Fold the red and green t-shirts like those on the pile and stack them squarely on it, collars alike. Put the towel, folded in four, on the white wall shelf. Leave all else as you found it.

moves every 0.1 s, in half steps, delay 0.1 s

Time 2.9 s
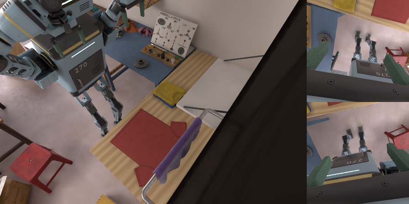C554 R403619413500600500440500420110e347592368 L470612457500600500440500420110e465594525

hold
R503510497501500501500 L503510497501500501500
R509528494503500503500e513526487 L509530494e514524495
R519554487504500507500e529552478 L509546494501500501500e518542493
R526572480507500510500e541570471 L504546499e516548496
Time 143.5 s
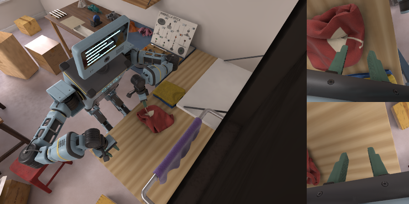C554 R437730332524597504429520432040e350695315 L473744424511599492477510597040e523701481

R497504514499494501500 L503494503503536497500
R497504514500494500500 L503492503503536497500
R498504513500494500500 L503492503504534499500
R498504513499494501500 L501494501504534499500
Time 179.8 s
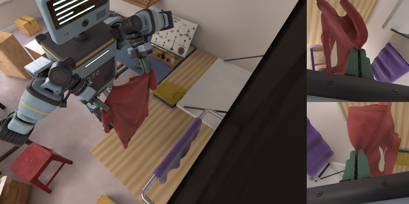C554 R446645349553584488438548562003e362642322 L485645400526584452577452458003e509629486

hold
hold
hold
hold
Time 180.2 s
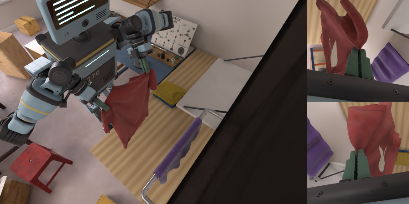C554 R446645349553584488438548562003e362642322 L485645400526584452577452458003e509629486

hold
hold
hold
hold
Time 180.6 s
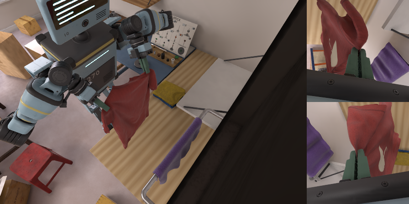C554 R446645349553584488438548562003e362642322 L485645400526584452577452458003e509629486

hold
hold
R498504463494504491500 L505504459500500489500
R497506425489510486500 L511508417500500477500
R497512408490512484500 L511512400499500473500
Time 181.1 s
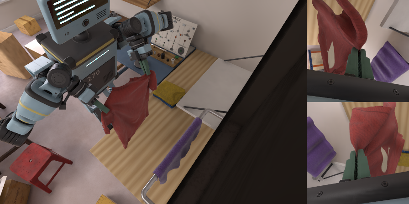C554 R446645344556581484442552562003e360643322 L486645394531582452574448458003e508628484

R504514412490510484500 L517512405498500472500
R516514428487510484500 L529516418496502473500
R526516438486510483500 L539516428496502473500
R536520448487510484500 L549520438497502475500
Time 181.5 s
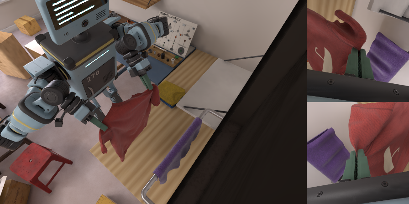C554 R449648326563573474453563562003e351648321 L490648375546574451562434458003e502627469

R542520451489510486500 L554522441497502477500
R550524454492508486500e513514499 L560526444499502479500
R553528457492506486500 L564530448499500479500
R556532457492506486500 L566534450496500479500
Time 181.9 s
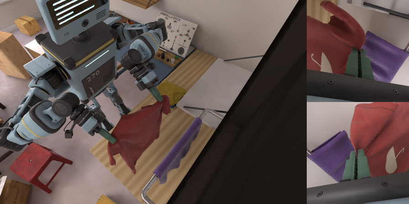C554 R458653315569564465464572560003e352653321 L502654362556565450550424458003e499630462

R557538455492506486500 L566536447496502479500
R559540454490506487500 L569540447497502480500
R557538455492506489500 L564538451499502482500
R536524471494504491500 L541526471499502487500
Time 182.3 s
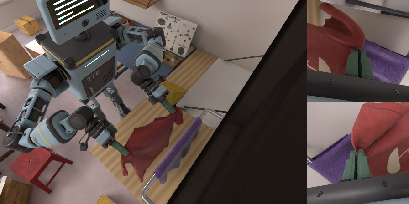C554 R471662306573554458474578556003e358658321 L516662351565556448539417459003e497636456

hold
L501498501
hold
hold
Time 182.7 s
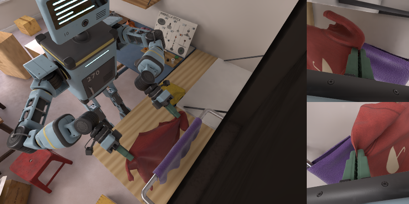C554 R474663304574552456476580555003e360660321 L520663348566553447535416460003e496638453

hold
R501500499 L501502499
hold
L500502500
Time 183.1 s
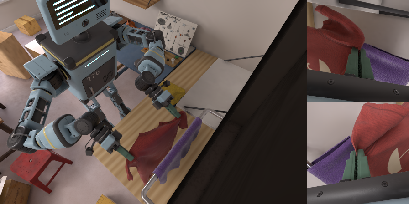C554 R474664303574552457476580555003e360660321 L520664348566553447535416459003e496639453

hold
hold
hold
R500500500
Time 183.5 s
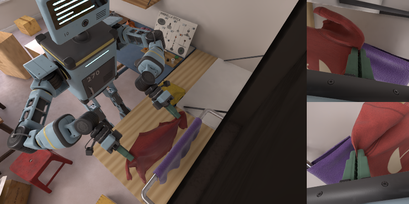C554 R474664303574552457476580555003e361660321 L520664348566553447535416459003e496639453

hold
hold
hold
hold
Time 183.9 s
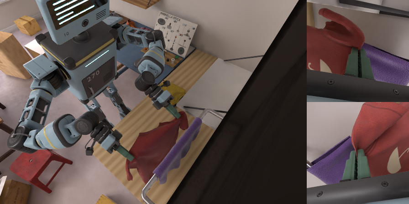C554 R474664303574552457476580555003e361660321 L520664348566553447535416459003e496639453

hold
hold
hold
hold
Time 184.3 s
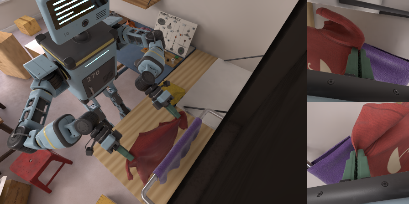C554 R474664303574552457476580555003e361660321 L520664348566553447535416459003e496639453

hold
hold
hold
hold
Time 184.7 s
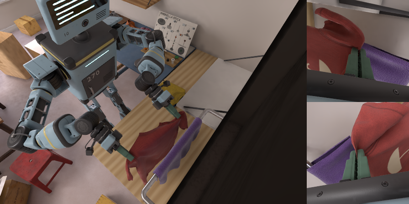C554 R474664303574552457476580555003e361660321 L520664348566553447535416459003e496639453

hold
hold
hold
hold
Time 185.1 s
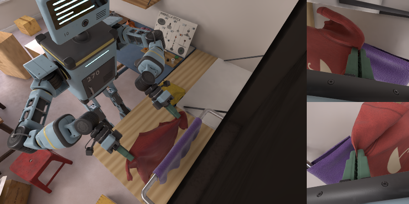C554 R474664303574552457476580555003e361660321 L520664348566553447535416459003e496639453

hold
hold
hold
hold
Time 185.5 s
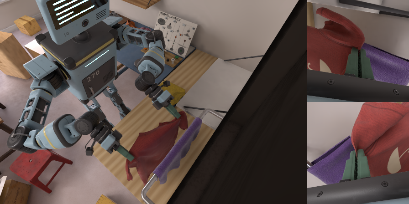C554 R474664303574552457476580555003e361660321 L520664348566553447535416459003e496639453

hold
hold
hold
hold
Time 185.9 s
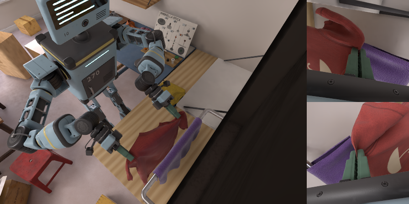C554 R474664303574552457476580555003e361660321 L520664348566553447535416459003e496639453

hold
hold
hold
hold
R486530517503500503500 L484528515501500501500
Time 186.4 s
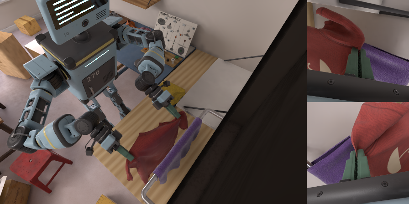C554 R474664303574552457476580555003e361660321 L520664348566553447535416459003e496639453

R470560532506500506500 L467556532504500504500
R460572539506498509500 L461570541506502509500
R461566541506498509500 L461566541506502509500
R461568541504498510500e467510501 L461568541506500509500
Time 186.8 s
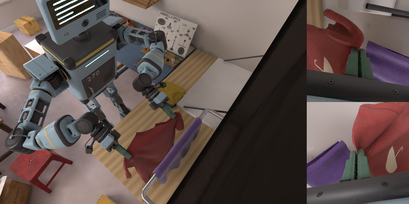C554 R469674309572556459473577557003e355663321 L514674353564556448538418457003e499642457

R461568541504498510500e469508502 L461570541507500507500
R460568542504498510500 L460570542508500509500
R460564542504500510500 L460564542507500510500
R460568545503500511500 L460568542507500510500
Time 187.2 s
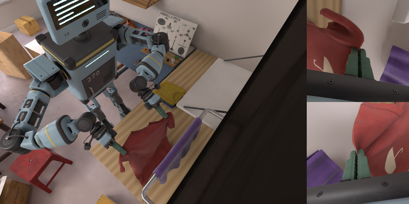C554 R460688318568562461467573559003e348666321 L506688362560562450542422453003e503647461

R461566543503498511500 L458566543506500509500
R460566542503496511500 L460564545506500509500e508522511
R459564541504498513500 L457566545507500510500
R460562542504498513500 L457562545507500510500
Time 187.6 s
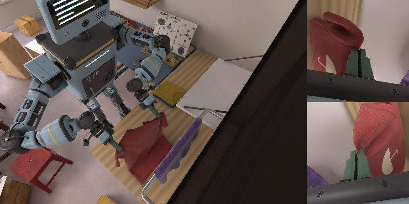C554 R451703327563568464460569560003e343670323 L497703372556569453547427450003e505653464

R460562542503498511500 L457562545507500510500
R460562542501498513500 L458564546507498510500
R460564542503498514500 L458564546507498510500
R460564542504496513500e493512504 L458564543507500510500
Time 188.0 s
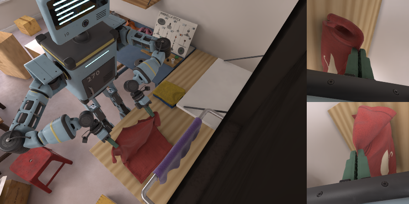C554 R442716336557574466453564561003e340673324 L488716382551575457553434447003e506660466

R458564543506498511500e493512504 L458564543507500510500
R460562542506498511500 L457564545508500511500
R460564542504498513500 L457564545508500511500
R458564543504498513500 L458564546507500510500
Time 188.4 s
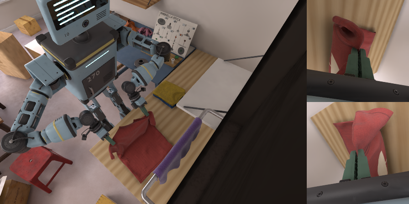C554 R433730346551580469447558562003e338677325 L478730392545580461558441444003e506669467

R458562543504498513500 L458564546507498510500e494536506
R458562543505498514500 L457562548508498511500e493534507
R458562543505498514500 L456562546510500513500e491538508
R458562543505498514500 L456562546510500513500e493542510
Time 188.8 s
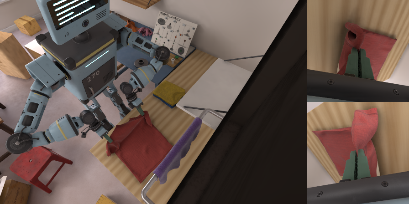C554 R424744355543586473441550563003e338682327 L469744402539586466563448442003e505677469

R458562543505498517500 L456562549508500514500e491542511
R458560543505498517500 L456558549507500513500
R460554542504498516500 L458554546508500511500
R476532527 L474534528
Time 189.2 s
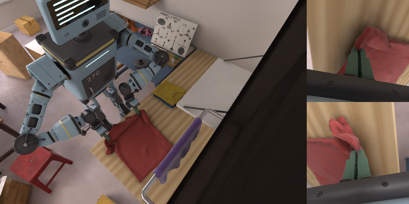C554 R415757365533591477434540564003e339689329 L460757412530591471567459439003e503686472

R491512511 L491512511503500503500
L500500500
hold
hold
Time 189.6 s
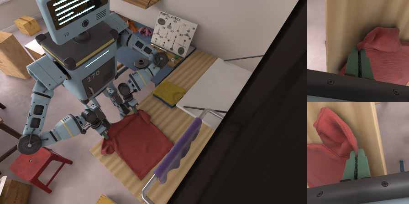C554 R412762368530593477433537564003e340692330 L456762416527593474568462437003e503689473

hold
R499498499 L499498501
hold
hold
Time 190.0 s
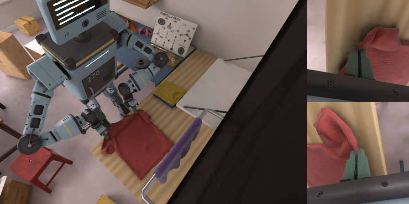C554 R412762368530593477433537564003e340692330 L456762416527593474568462437003e503689473

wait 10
R499506501 L496506501500498500500
R496510504501498501516 L494512503500498500515
R491510506503498503500 L493510507501500504500
R491506506504500507523 L493504507503500506523
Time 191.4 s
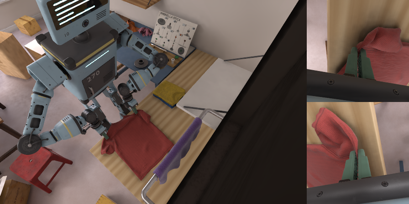C554 R411763369530593478432537564011e339692330 L455763416527593474569462438010e502690472

R489502508506500509500 L489500508504500507500
R487496510506500509500 L486498508506500509500
R487488510506500506500 L487490510507500507500
R489482508506500506500 L489482508507500507500
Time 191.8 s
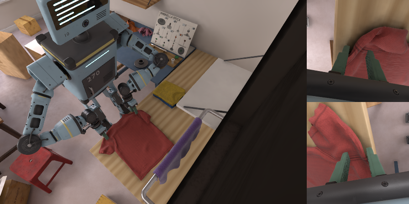C554 R409763370525595481430531565034e339692330 L453763418522595477571468437033e502691473

R490468507506500509500 L491468506506500509500
R496458504506500509500 L497458503504500507500
R500470503 L500470503
L499490501501502501500
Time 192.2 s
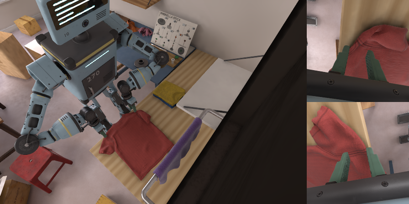C554 R407756372520597485429525566034e340689329 L451756419517597481572474436033e504687474

hold
hold
R506488492501486504500 L507486499504510499500
R510476485501472507500e504468487 L511470497507522499500
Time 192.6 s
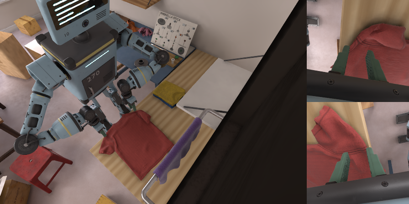C554 R407755372519597486429524566034e340689328 L451755420516597481572475435033e504687474

R512470483500468508500 L514464497507528499500
R512470483500468508500 L514466497509530497500
R512468483500466508500 L514466497510528499500
R513468485500466508500 L514462497510528499500e511452497
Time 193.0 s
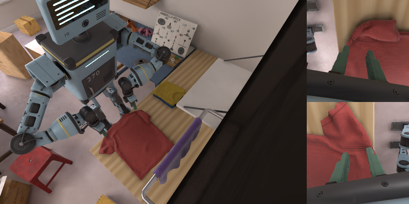C554 R409749368517598490415520548034e341682326 L454748419515598483557478421033e507679473

R513466485500468508500 L514462497509528497500
R513466485500468508500 L513462496507528499500
R513464485498466510500 L513462496508528500500
R514464486498466510500 L514462495510528499500
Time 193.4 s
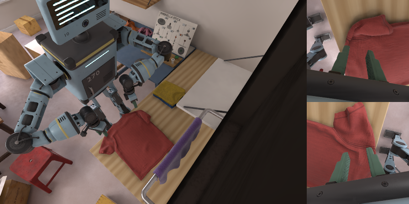C554 R412742365513599493404514525034e342677324 L457740419513598487539483410033e509669473

R516462487500468508500 L513462493509528497500
R514462486500468508500 L511460492509528497500
R516462487500466506500 L513460490507528499500
R516460487499466504500 L514460492506528500500
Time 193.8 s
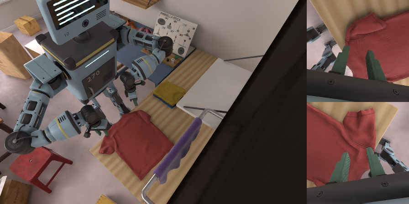C554 R415734362508600495400508500034e346673323 L460732417512599491519489402033e510661473

R516460490497466503500 L514460492504530499500
R517458489497466503500 L513458490504530499500
R516456487497466503500e513474496 L513458490504530499500
R516454487499466501500e510472496 L513456490504530499500
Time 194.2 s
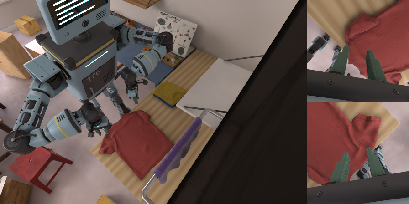C554 R419725359507600495404506474034e349669322 L463723415510599492496492400033e510655474

R517454489499466501500 L513456490504530499500
R517454489497466503500 L513458490504530501500
R517450489497466503500 L514454489504530501500
R517452489499466501500 L514456489504532499500
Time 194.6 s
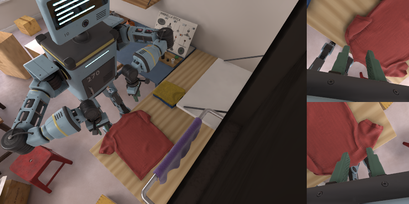C554 R422715357507600495413504450034e351664321 L465713413509599493474495404033e510649476

R518450490499468501500 L514454489504532499500
R518450490497468503500 L514454489504530499500e497470503
R518446490497466503500 L517454489504530499500
R517450492499468501500 L513458490503528500500
